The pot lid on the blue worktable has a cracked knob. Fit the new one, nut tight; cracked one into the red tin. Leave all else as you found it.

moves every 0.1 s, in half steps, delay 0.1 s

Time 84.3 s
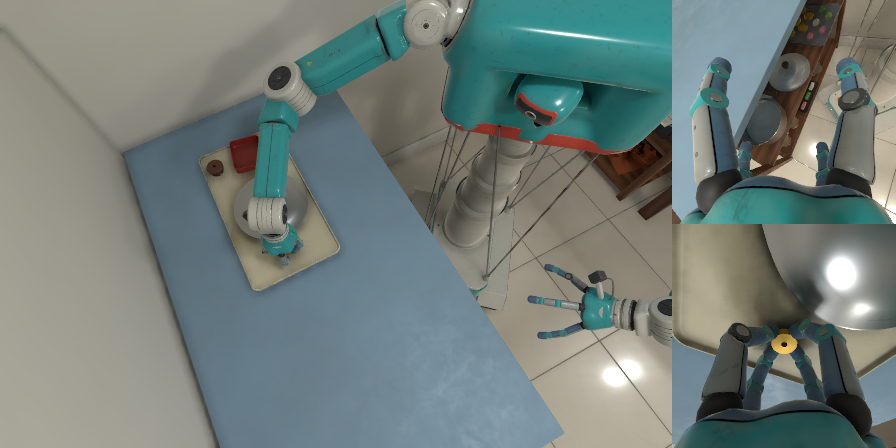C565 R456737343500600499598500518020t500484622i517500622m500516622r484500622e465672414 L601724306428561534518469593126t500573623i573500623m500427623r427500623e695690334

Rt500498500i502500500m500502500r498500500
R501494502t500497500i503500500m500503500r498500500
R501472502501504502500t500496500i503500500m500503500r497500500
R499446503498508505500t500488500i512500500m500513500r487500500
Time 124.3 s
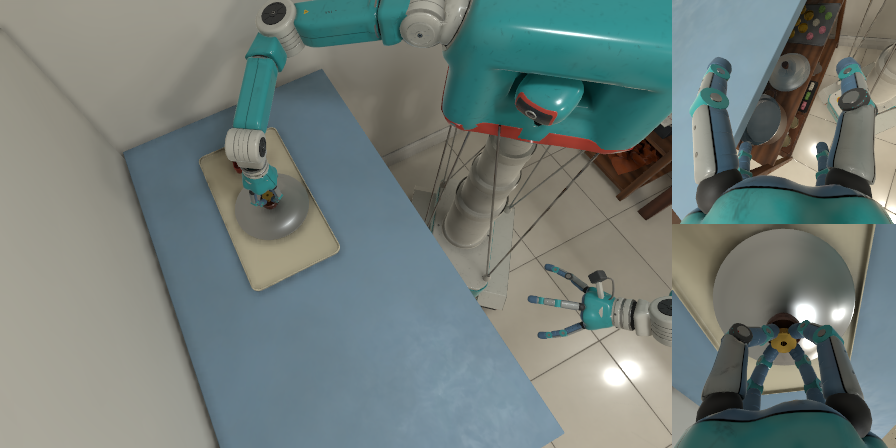C565 R445724376500600500575500434019t500484623i516500623m500516623r483500622e462659446 L601724306428561534518469593126t500573623i573500623m500427623r427500623e695690334

R501506502500608500500
R499506503500608500500
R499504503500608500500
R501506502500606500500
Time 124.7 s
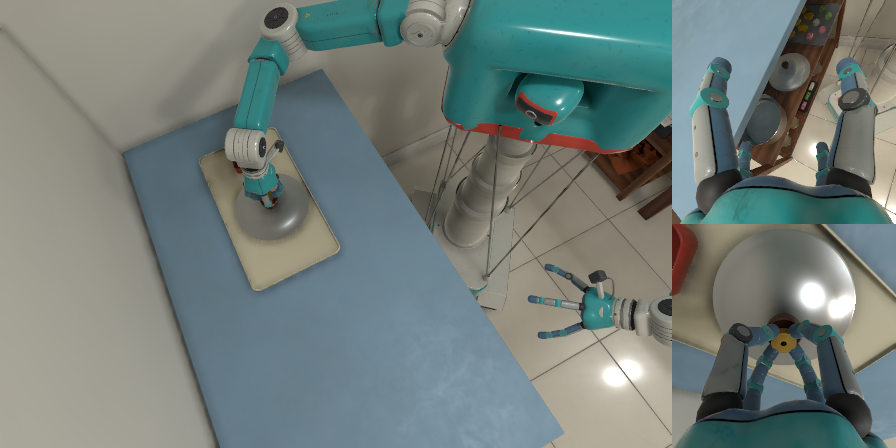C565 R445724376500600500514500401019t500484623i516500623m500516623r483500622e463662446 L601724306428561534518469593126t500573623i573500623m500427623r427500623e695690334

R501506502500606500500
R499506503502608499500
R501506502502608499500
R501506502500608500500
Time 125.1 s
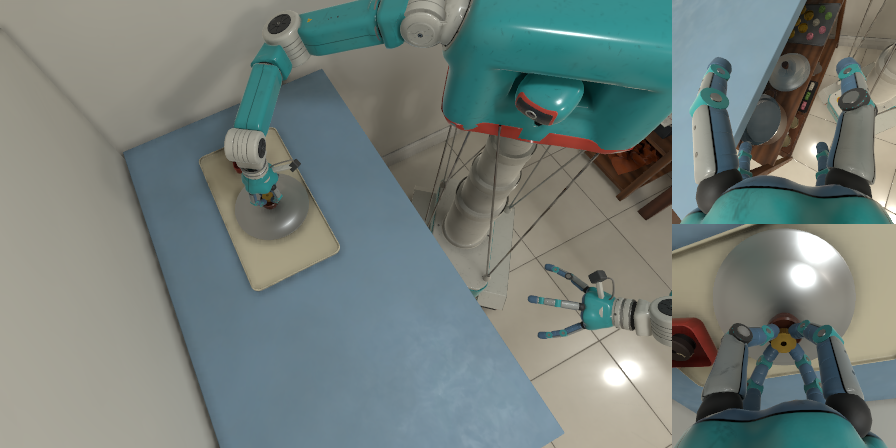C565 R445724376500600500431500428019t500484623i516500623m500516623r483500622e464667445 L601724306428561534518469593126t500573623i573500623m500427623r427500623e695690334

R501506502500606500500
R501506502500608500500
R501506502500608500500
R502506504500608500500
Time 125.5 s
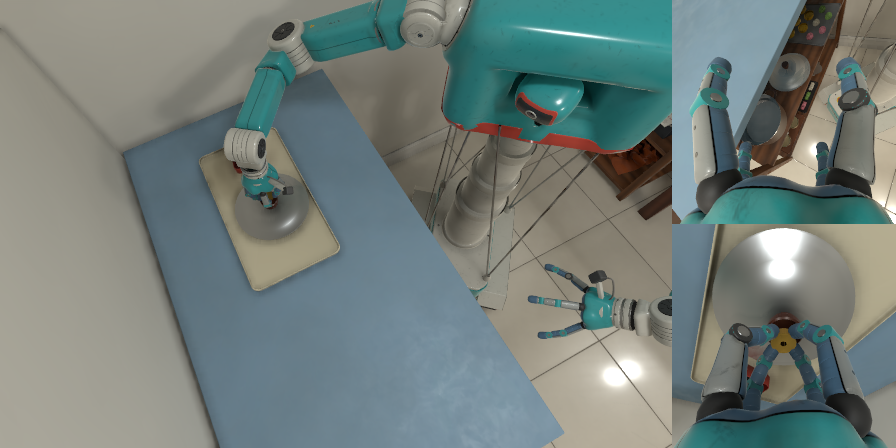C565 R445724376500600500401500490019t500484622i516500623m500516623r483500622e466671445 L601724306428561534518469593126t500573623i573500623m500427623r427500623e695690334

R501506502500608500500
R501506502502608499500
R501506502502608499500
R501506502500606500500e510518497
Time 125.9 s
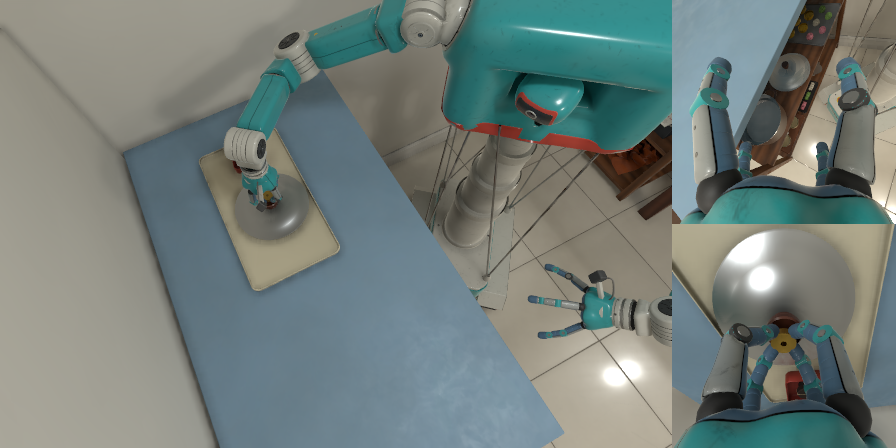C565 R445724376500600500424500565019t500484622i516500623m500516623r483500622e468678444 L601724306428561534518469593126t500573623i573500623m500427623r427500623e695690334

R501506502500606500500
R501506502500600500500e511522495
R503506501500564500500
hold
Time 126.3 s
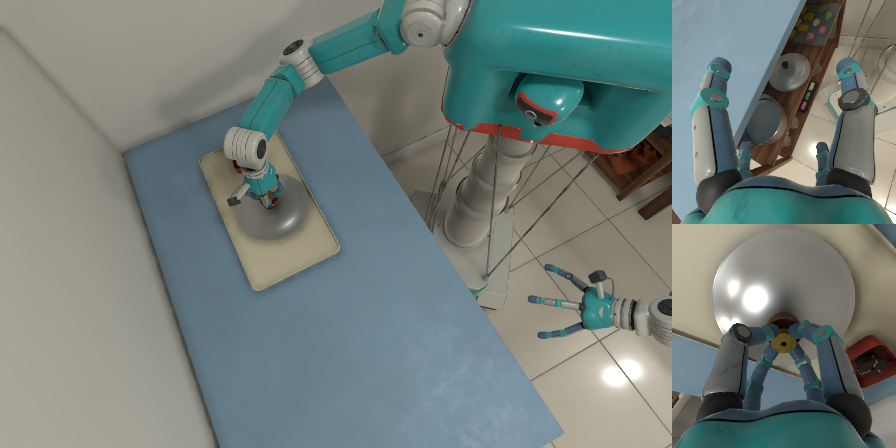C565 R444724376500600499487501599019t500484622i516500623m500516623r483500622e470682443 L601724306428561534518469593126t500573623i573500623m500427623r427500623e695690334

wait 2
R501504502t500513494i482499490m500481490r517499491
Rt500504498i493500497m500493497r506500497
R501502502t500499500i501500500m500501500r499500500
R501502502502494499500t500498500i502500500m500502500r498500500
R501500502502456499500t500497500i503500500m500503500r497500500
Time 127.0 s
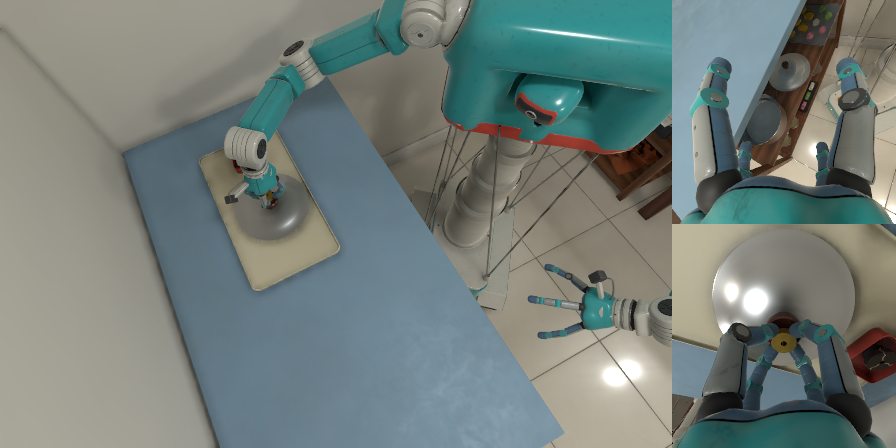C565 R445724376500600499490501600022t500482623i518500623m500518623r482500623e471682443 L601724306428561534518469593126t500573623i573500623m500427623r427500623e695690334

R501496502500414500500t500496500i503500500m500504500r496500500
R501494502499396498500t500492500i508500500m500509500r493500500
R501494502499394498500t500494500m500507500
R500494500500394500500
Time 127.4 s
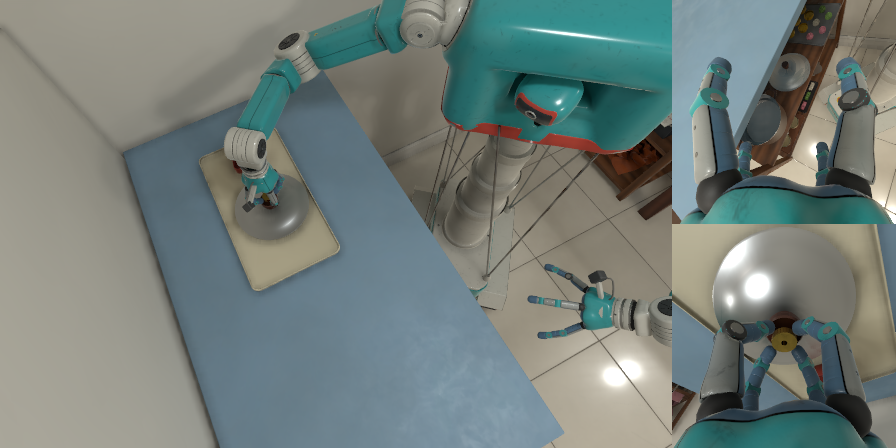C565 R445724376500600500433500575035t500476623i523500623m500524623r477500622e468678444 L601724306428561534518469593126t500573623i573500623m500427623r427500623e695690334

R500494500500394500500r498500501
R501494502499392498500
R501494502499392498500
R499496503500394500500
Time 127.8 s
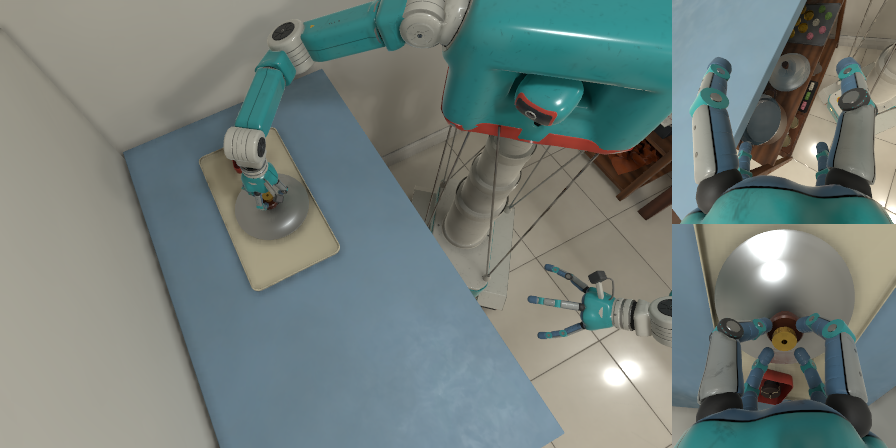C565 R445723376500600500400500503040t500474623i527500623m500527623r474500623e466672445 L601724306428561534518469593126t500573623i573500623m500427623r427500623e695690334

R500498500500394500500
R500498500500394500500
R498496501500392500500
R501496502502392499500
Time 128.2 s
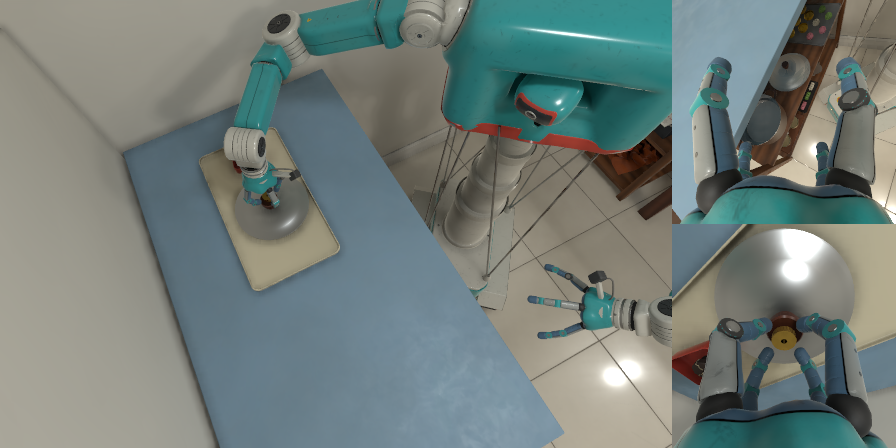C565 R445723376500600500429500430040t500474623i527500623m500527623r474500623e464666446 L601724306428561534518469593126t500573623i573500623m500427623r427500623e695690334

R501498502502394499500
R500498500499392498500
R500498500499392498500
R501498502500394500500
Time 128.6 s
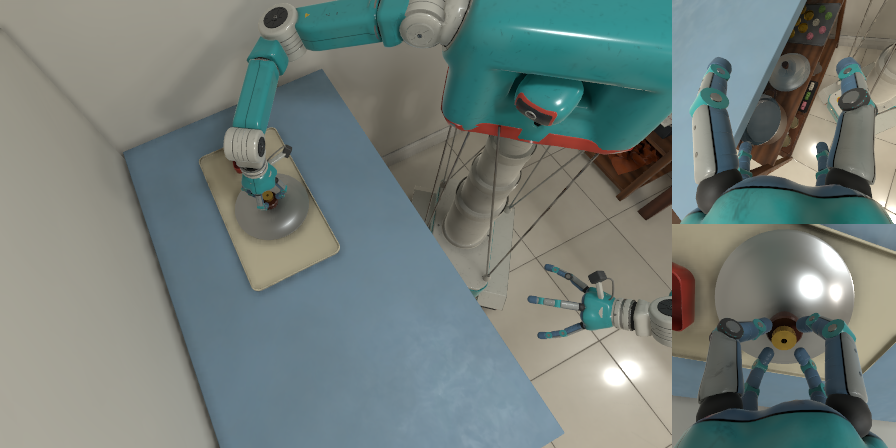C565 R445723376500600500513500401040t500474623i527500623m500527623r474500623e462661446 L601724306428561534518469593126t500573623i573500623m500427623r427500623e695690334

R501496502500394500500
R501496502500392500500
R501498502500392500500
R501498502500392500500
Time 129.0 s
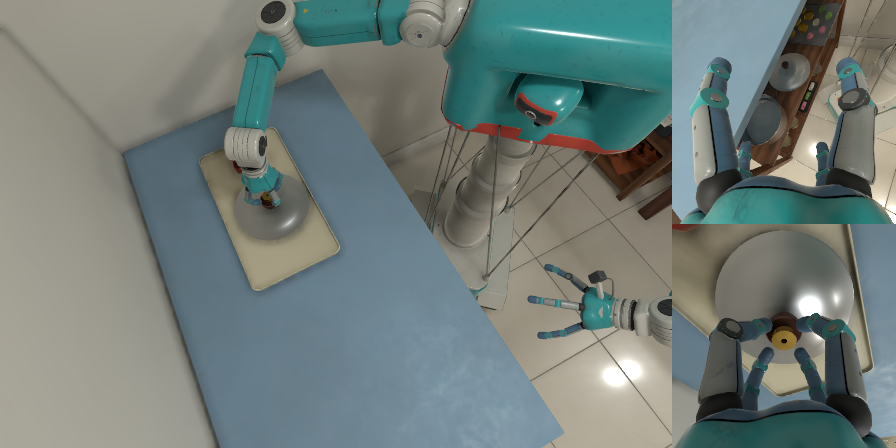C565 R445723376500600500574500433040t500474623i527500623m500527623r474500623e462658446 L601724306428561534518469593126t500573623i573500623m500427623r427500623e695690334

R500498500500392500500
R500498500500394500500
R501496502502394499500
R501496502502392499500
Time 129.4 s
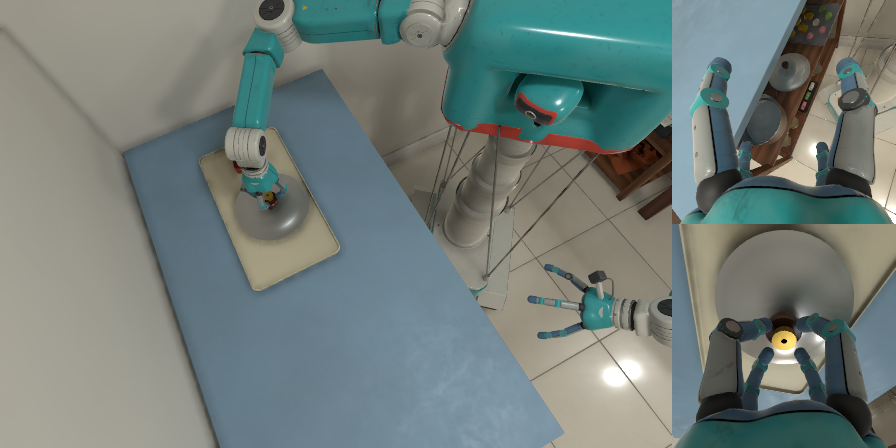C565 R445723376500600500598500518040t500474623i527500623m500527623r474500623e461654445 L601724306428561534518469593126t500573623i573500623m500427623r427500623e695690334

R500498500500392500500
R500498500499394498500
R501496502499400498500
R498496501500438500500
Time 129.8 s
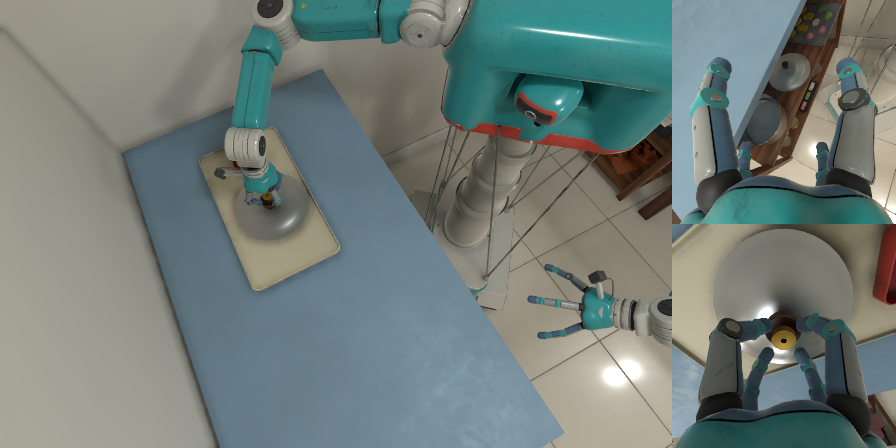C565 R445723376500600500563500577040t500474623i527500623m500527623r474500623e460652445 L601724306428561534518469593126t500573623i573500623m500427623r427500623e695690334

R499498503500478500500
hold
R501498502
hold
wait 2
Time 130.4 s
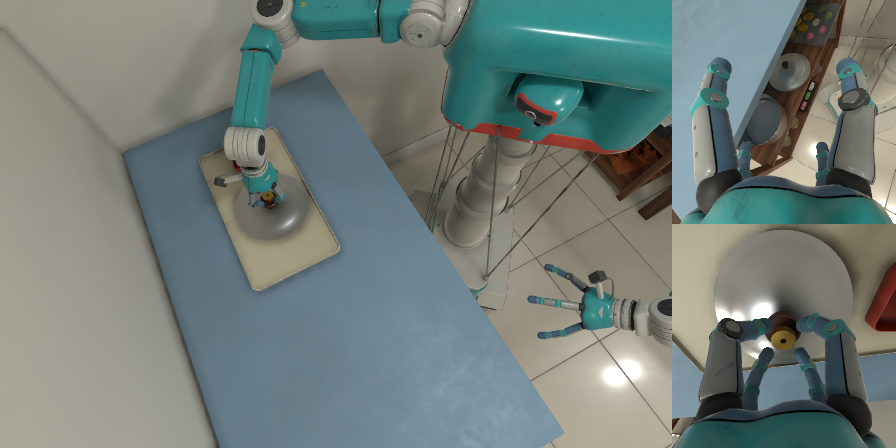C565 R445723376500600500548500588040t500474623i527500623m500527623r474500623e460652445 L601724306428561534518469593126t500573623i573500623m500427623r427500623e695690334

R502498499
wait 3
Rt500504500i495500500m500495500r506500500
R499500503
Rt500504500i495500500m500494500r506500500
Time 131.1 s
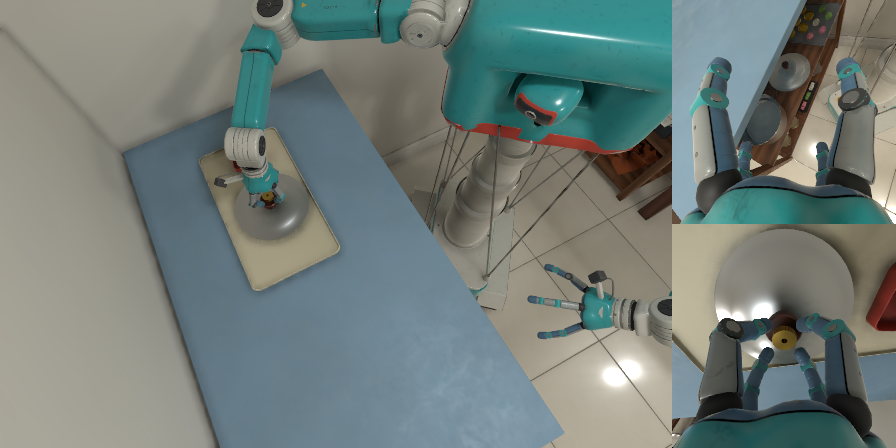C565 R445723376500600500548500588038t500474623i526500623m500526623r475500624e460652445 L601724306428561534518469593126t500573623i573500623m500427623r427500623e695690334

Rt500504501i495500500m500494500r506500500
R501500502t500504501i495500500m500494500r506500500
Rt500505500i495500500m500494500r506500500
R499500503t500506499i494500499m500494499r501500499
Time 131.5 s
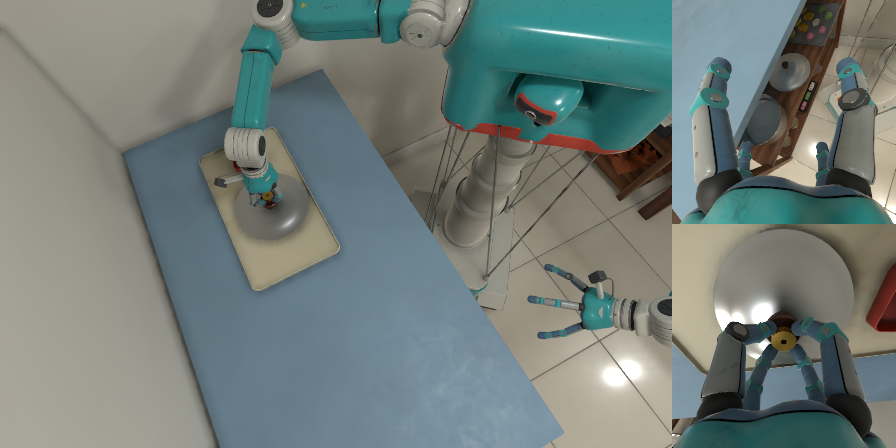C565 R445723376500600500548500588026t500480624i520500623m500519624r481500624e460652445 L601724306428561534518469593126t500573623i573500623m500427623r427500623e695690334

R499500503t500504498i495500498m500495498r506500497
R499502503501506502500t500510495i487500493m500486493r516500492
R501502502501518502500t500516491i479500487m500478486r525500486
R500504500500552500500i479500488m500477487
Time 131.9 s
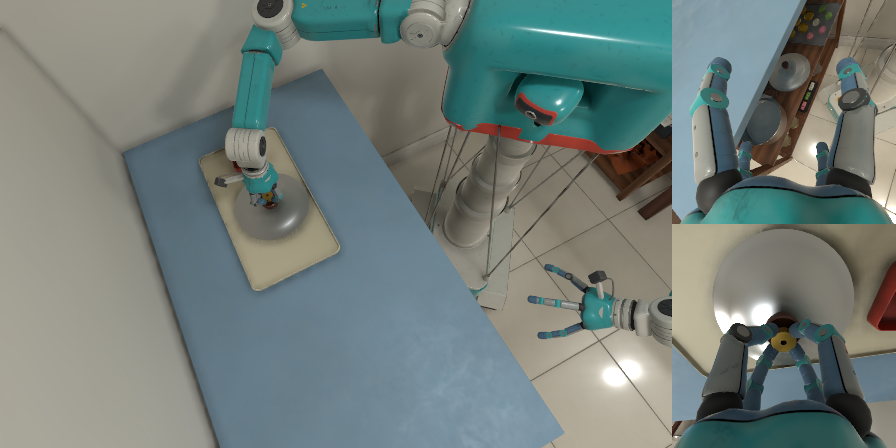C565 R445724376499600500551500586021t500483623i517500623m500517623r483500623e460652445 L601724306428561534518469593126t500573623i573500623m500427623r427500623e695690334

R498504501500586500500t500517491i478500487m500476486r526500485
R499504503500602500500r525500485
R499504503500608500500i478500487
R499504503500608500500
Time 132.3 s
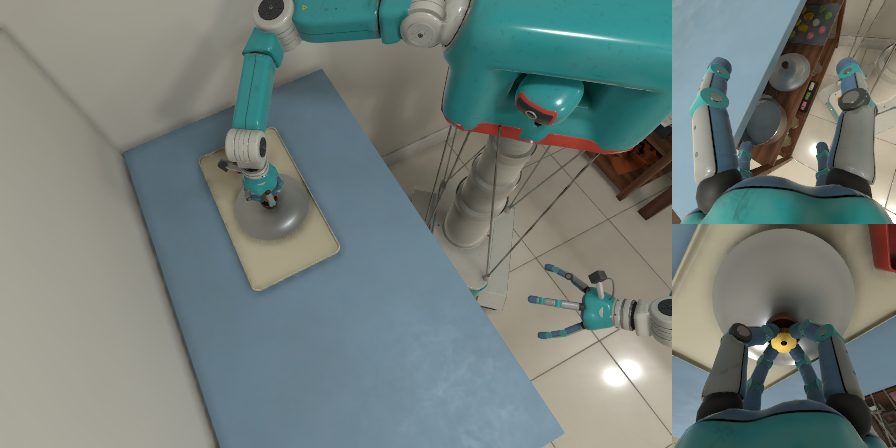C565 R445724376500600500592500538020t500483623i517500622m500516623r484500623e461654445 L601724306428561534518469593126t500573623i573500623m500427623r427500623e695690334

R499504503500608500500
R499504503500608500500
R499504503500606500500
R499504503500606500500e505524502
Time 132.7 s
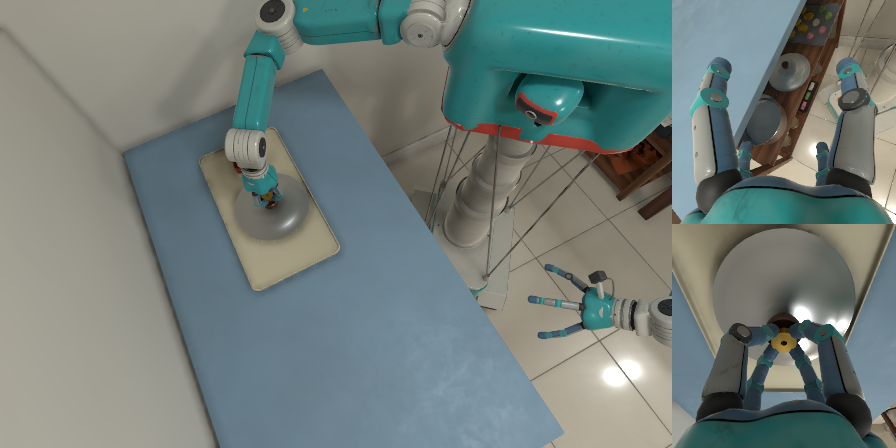C565 R445724376500600500592500460020t500483623i517500622m500516623r484500623e461656445 L601724306428561534518469593126t500573623i573500623m500427623r427500623e695690334

R501504502500608500500
R501504502500608500500
R501504502500608500500
R501504502500608500500
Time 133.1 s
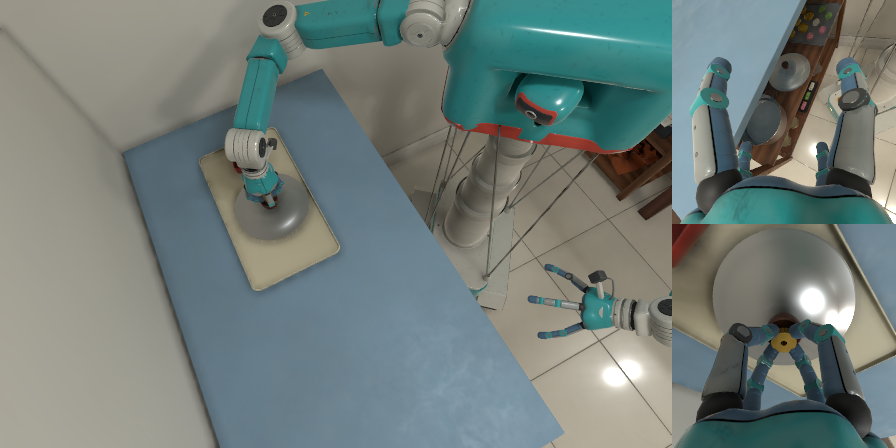C565 R445724376500600500535500406020t500483623i517500622m500516623r484500623e462660446 L601724306428561534518469593126t500573623i573500623m500427623r427500623e695690334

R501504502500608500500
R501504502500608500500
R501504502500606500500
R501506502499606498500
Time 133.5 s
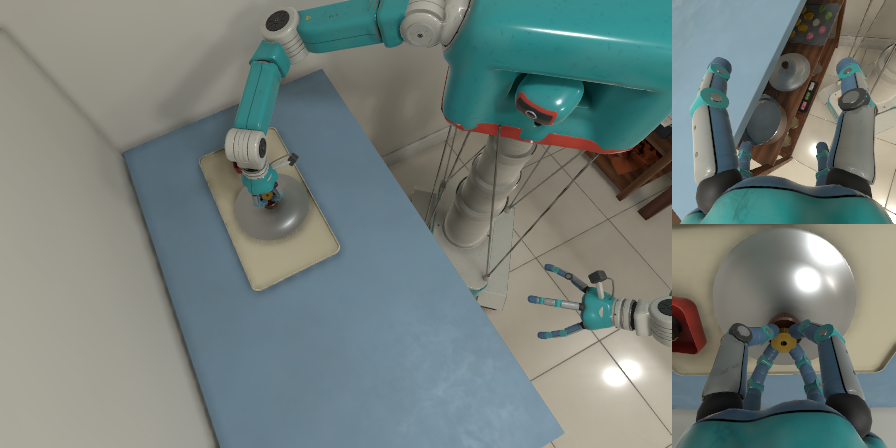C565 R445724376500600500456500410020t500483623i516500622m500516623r484500623e463664446 L601724306428561534518469593126t500573623i573500623m500427623r427500623e695690334

R501506502499608498500
R501504502500608500500
R501504502500608500500
R501506502500608500500
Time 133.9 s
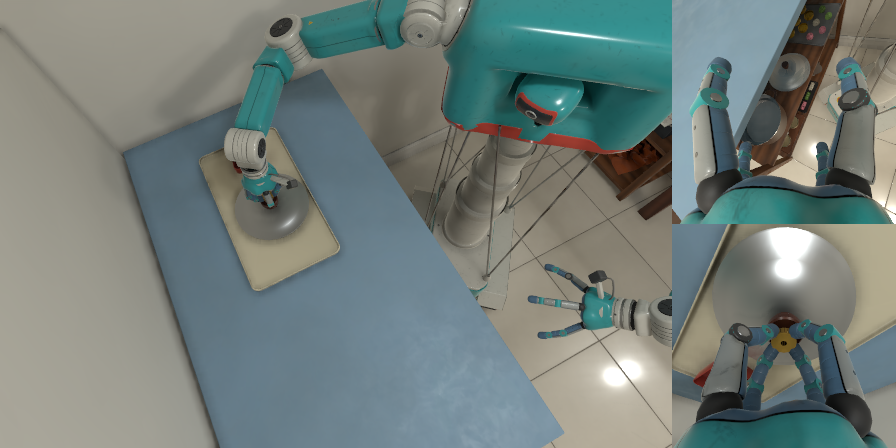C565 R445724376500600500405500469020t500483623i516500622m500516623r484500623e465669446 L601724306428561534518469593126t500573623i573500623m500427623r427500623e695690334

R501506502500606500500
R501506502500608500500
R503506501500608500500
R503506501500608500500
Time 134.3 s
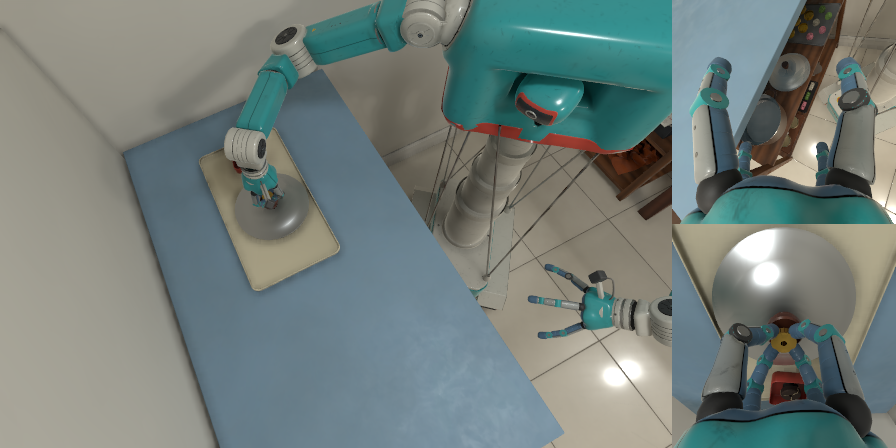C565 R445724376500600500412500548020t500483623i516500622m500516623r484500623e467674445 L601724306428561534518469593126t500573623i573500623m500427623r427500623e695690334

R501506502500606500500
R501506502500606500500
R503506501500600500500
R501506502500564500500m499476486
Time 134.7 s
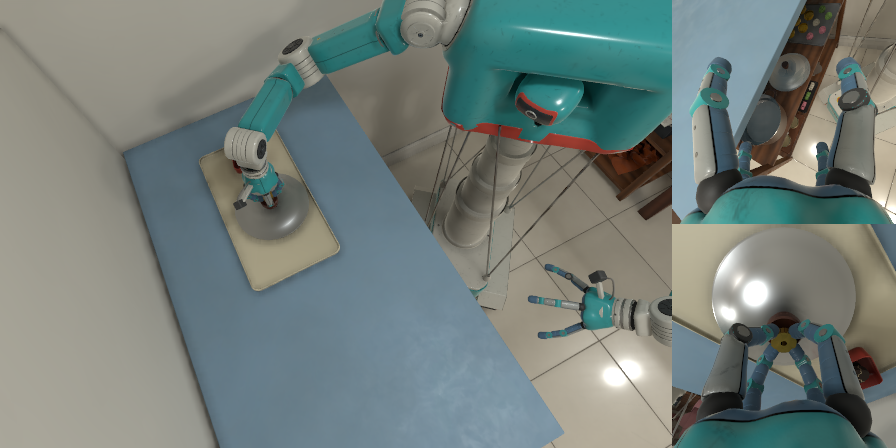C565 R445724376500600500472500596020t500483623i517500622m500516623r484500623e470681443 L601724306428561534518469593126t500573623i573500623m500427623r427500623e695690334

R501506502500524500500m499476486
Rm499476486
Rm499476486
Rt500512494i483500491m499482490r519500490
R501504502t500504498i494500497m500493497r507500497
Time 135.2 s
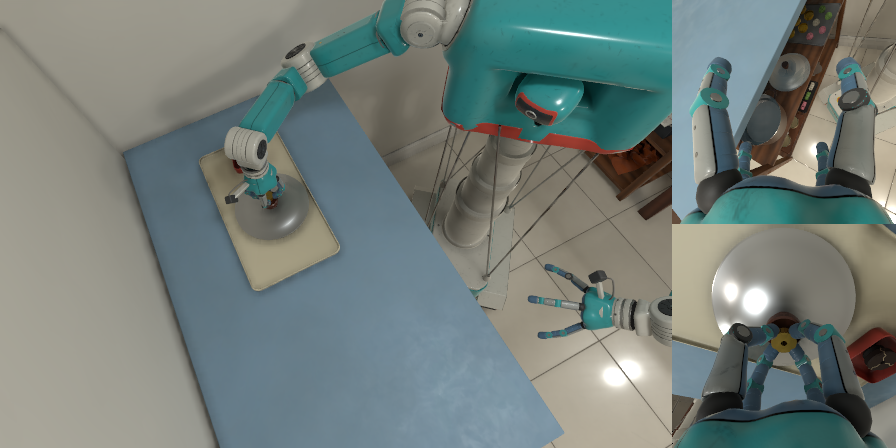C565 R445724376500600499491500600020t500483623i517500622m500516623r484500623e472684442 L601724306428561534518469593126t500573623i573500623m500427623r427500623e695690334

R501502502t500499500i501500500m500501500r499500500
Rt500498500i502500500m500502500r498500500
R501500502500492500500t500497500i503500500m500503500r497500500
R501498502500454500500t500496500i503500500m500504500r496500500
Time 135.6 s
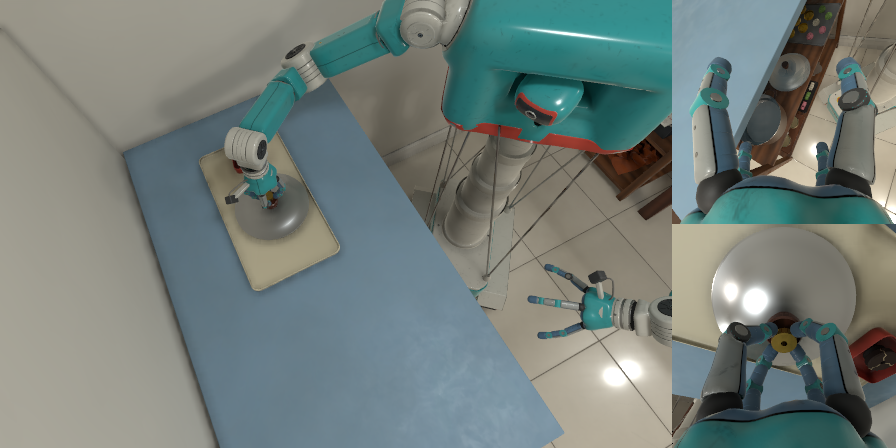C565 R445724376500600500490500600024t500481623i519500623m500518623r482500623e472684442 L601724306428561534518469593126t500573623i573500623m500427623r427500623e695690334

R500494500500414500500t500492500i508500500m500508500r492500500
R500494500500398500500t500494500
R500494500500394500500i504500500
R501494502499394498500
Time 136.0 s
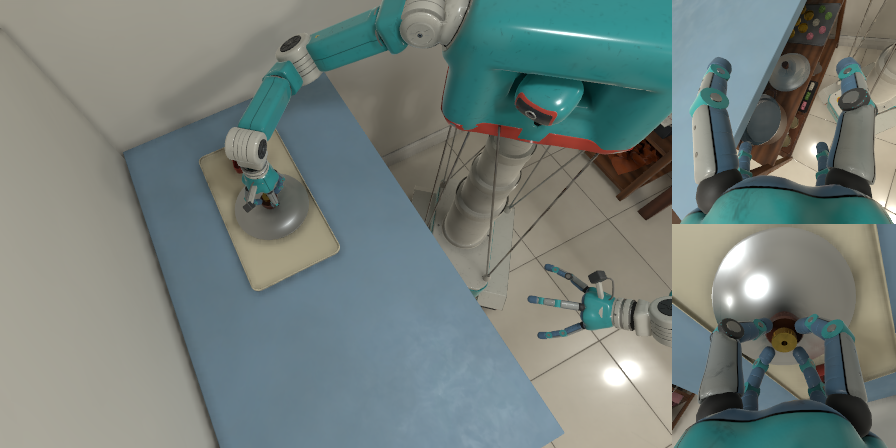C565 R445724376499600500434500575038t500474623i526500623m500525623r475500623e469680444 L601724306428561534518469593126t500573623i573500623m500427623r427500623e695690334

R501492502499392498500
R498494501500392500500
R498494501500394500500
R501496502502394499500
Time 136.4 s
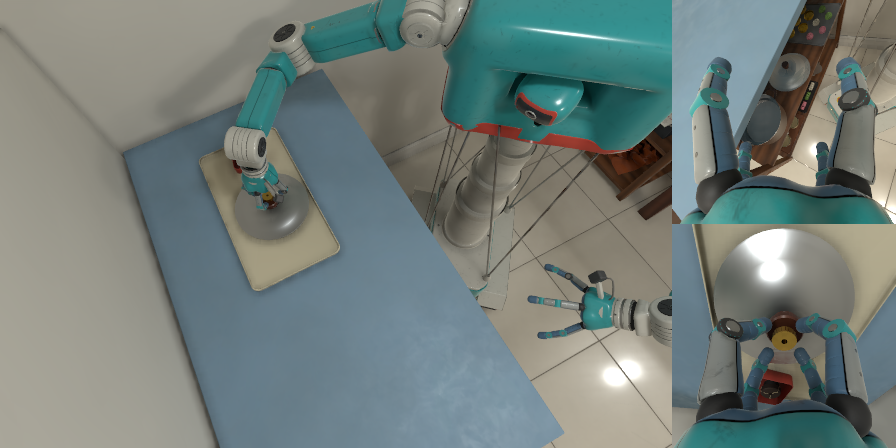C565 R445723376500600500400500503040t500473623i526500623m500527623r473500623e466673445 L601724306428561534518469593126t500573623i573500623m500427623r427500623e695690334

R501496502500394500500
R500496500499392498500
R500498500499392498500
R500498500500394500500
